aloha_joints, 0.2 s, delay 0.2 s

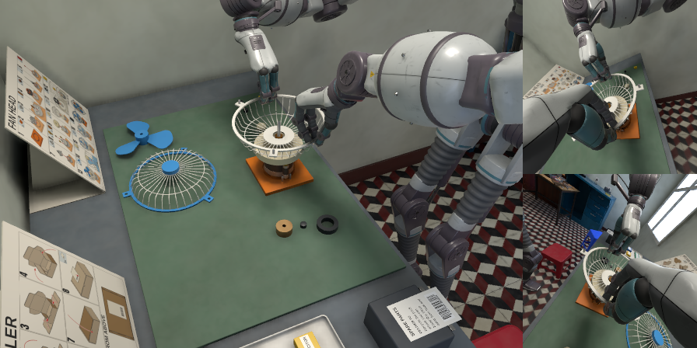R joints 35 47 -20 113 84 -87 -47, 542 -239 189, 0 0 -100, 10 99 0, 1, tips 22 49 152, 34 70 154, 9 70 155. L joints 109 40 -120 124 59 -32 33, 507 -20 189, 0 -1 -100, -40 92 -1, 1, tips 22 -48 153, 34 -69 155, 9 -69 154. Torso joints 549. Base. Camera 943 701 844, -28 -68 -68, -92 40 -2
[1.904, 0.691, -2.095, 2.163, 1.032, -0.551, 0.577, 0.00, 0.022, -0.048, 0.153, 0.034, -0.069, 0.155, 0.009, -0.069, 0.154, 0.604, 0.825, -0.349, 1.965, 1.470, -1.522, -0.821, 0.01, 0.022, 0.049, 0.152, 0.034, 0.070, 0.154, 0.009, 0.070, 0.155, 0.549, 0.000, 0.000, 0.000]

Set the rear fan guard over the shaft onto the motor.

[1.880, 0.688, -2.094, 2.153, 1.005, -0.552, 0.581, 0.00, 0.024, -0.069, 0.144, 0.031, -0.056, 0.150, 0.008, -0.058, 0.149, 0.590, 0.823, -0.355, 1.955, 1.456, -1.509, -0.835, 0.00, 0.025, 0.069, 0.144, 0.032, 0.060, 0.150, 0.008, 0.057, 0.148, 0.549, 0.000, 0.000, 0.000]
